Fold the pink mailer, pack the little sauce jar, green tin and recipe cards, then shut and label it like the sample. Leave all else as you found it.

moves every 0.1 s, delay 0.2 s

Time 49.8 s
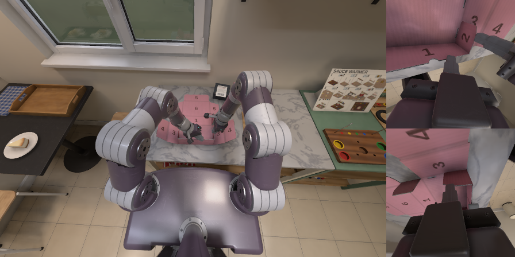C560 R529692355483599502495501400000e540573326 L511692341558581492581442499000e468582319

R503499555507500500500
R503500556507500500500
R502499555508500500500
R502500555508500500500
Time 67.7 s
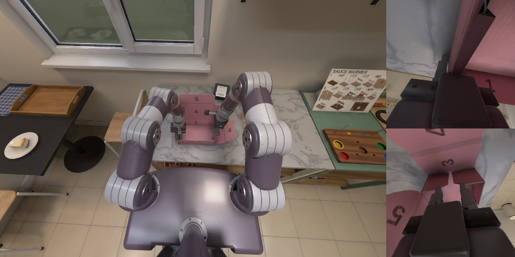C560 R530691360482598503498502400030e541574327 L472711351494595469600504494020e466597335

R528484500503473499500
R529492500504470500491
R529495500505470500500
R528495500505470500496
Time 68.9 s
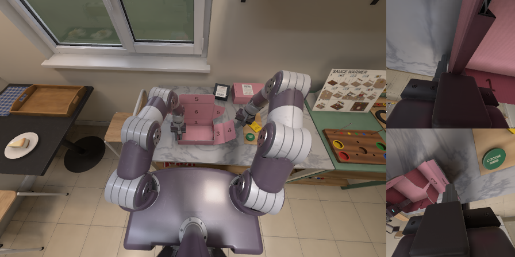C560 R565685359482598501594517470000e562570321 L472711351494595468600505494020e466598335

R497522500502490499500
R479514501501497502525
R461500501501499505500
R457493501500500509535
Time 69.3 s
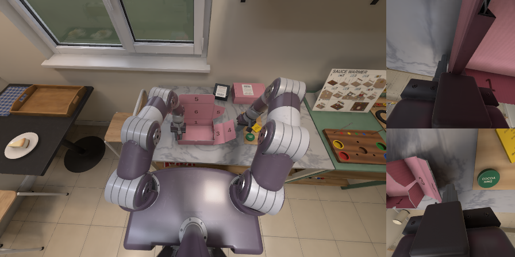C560 R567694358482598500598518496000e566578323 L471711351494595468600505494020e466598335

R465493501500501512500
R470497501500501514522
R471497502501500513500
R470498501501500511508
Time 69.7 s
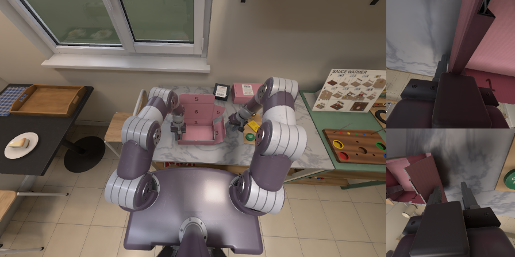C560 R552692359468595501595532496064e561578324 L472711351494595468600505494020e466598336

R469501501500501509500
R465502501500500506482
R460503502500500503500
R464504500499500499482
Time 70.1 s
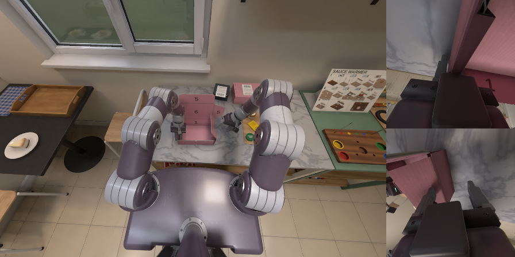C560 R539692360454589502589546496078e559580325 L472711351494595468600505494020e466598336

R474505499497500494500
R484505498496500494500
R492503499498500497500
hold
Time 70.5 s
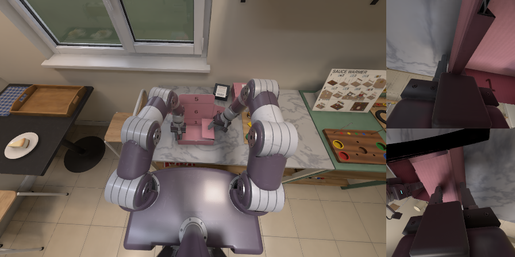C560 R526693360458591500591542495045e549581326 L472711351494595468600505494020e466598336

hold
R500507496495499493495
R501512492491498486493
R500515489489498484500
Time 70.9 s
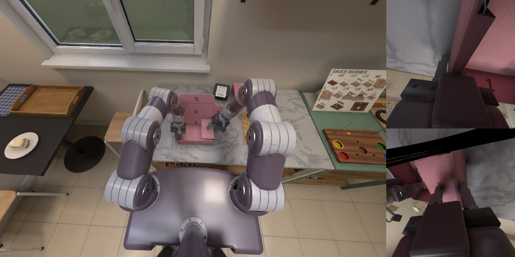C560 R525694360460592498592540495046e547581327 L472711351494595468600505494020e466598336

R499517487488498485495
R501517486487497485500
R502517485488497486497
R503516485489497488500
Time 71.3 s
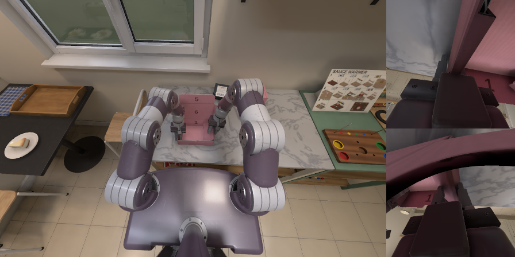C560 R526699355482597482598517493035e540583330 L472711351494595469600505494020e466598336

R504515485490497491500
R504514487492498493500
R504513490494498494493
R504508495497498496494
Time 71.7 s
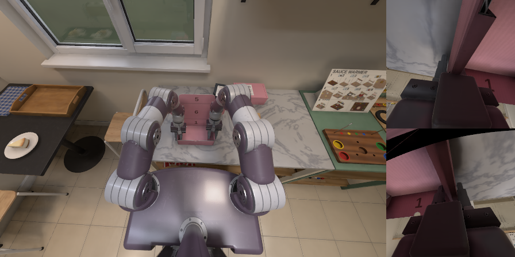C560 R527706349498594466600501496032e533592333 L472711351494595469600505494020e467597335

R506508495498499497490
R508508496498499497490
R510508496499499497490
R510510496499499497490
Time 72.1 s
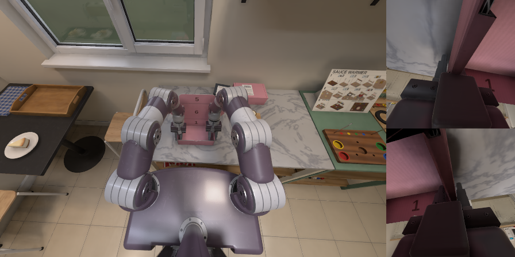C560 R528707349501593463600498498027e533595334 L472711351494595468600505494020e467598336

R508511496498500496490
R508512496498500495490
R507511496499499495490
R505508496499499496500
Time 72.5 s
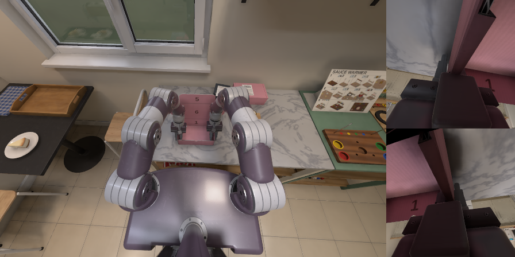C560 R529707349500593463600499498018e534595334 L472711351494595468600505494020e467598336

hold
hold
hold
R504510496499499498507
